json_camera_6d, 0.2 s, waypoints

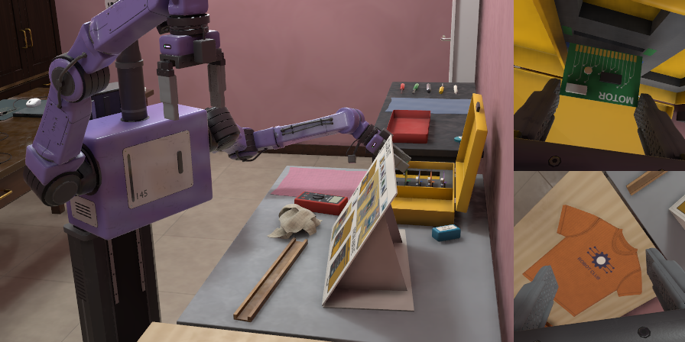R -105 -111 1169, 4 95 32, 69 -26 67, 94. L 443 -24 2066, 79 61 -6, 27 -25 93, 79. Base. Camera 756, -4 -95 -32
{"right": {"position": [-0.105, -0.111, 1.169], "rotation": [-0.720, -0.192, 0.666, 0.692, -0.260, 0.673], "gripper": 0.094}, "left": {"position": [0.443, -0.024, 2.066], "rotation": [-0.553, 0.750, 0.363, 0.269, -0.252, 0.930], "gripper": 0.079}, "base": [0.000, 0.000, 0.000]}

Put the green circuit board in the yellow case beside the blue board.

{"right": {"position": [-0.105, -0.111, 1.169], "rotation": [-0.720, -0.192, 0.667, 0.692, -0.260, 0.673], "gripper": 0.094}, "left": {"position": [0.445, -0.020, 2.066], "rotation": [-0.553, 0.750, 0.363, 0.269, -0.252, 0.930], "gripper": 0.073}, "base": [0.000, 0.000, 0.000]}
